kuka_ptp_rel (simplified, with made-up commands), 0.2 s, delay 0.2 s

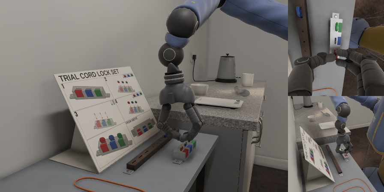R joints 118 -1 -104 117 -63 27 13, 457 193 62, -16 -5 -99, -95 -27 17, 0, tips 0 -12 158, 15 10 160, -15 10 160. Torso joints 517. Camera 47 806 334, 67 -72 -18, -73 -69 1

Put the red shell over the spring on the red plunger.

PTP_REL {A1 -0.06, A2 -0.03, A3 -0.04, A4 -0.03, A5 0.00, A6 -0.06, A7 -0.02}
